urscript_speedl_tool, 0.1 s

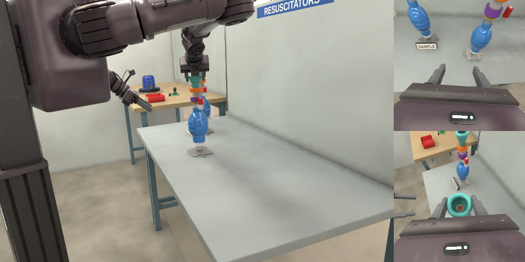R -14 121 1203, -1 63 77, 100 0 1, 56. L -228 244 1245, 75 64 15, 20 -1 -98, 67. Base. Camera 1172, -2 28 96, 100 6 0

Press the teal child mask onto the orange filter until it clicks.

speedl(in_tool([0.033, 0.000, -0.020, -0.02, 0.05, 0.03]), a=5) # right
rq_move(147) # right
speedl(in_tool([0.000, 0.000, 0.000, 0.00, 0.00, 0.00]), a=5) # left
rq_move(99) # left
set_base([0.000, 0.000, 0.00])
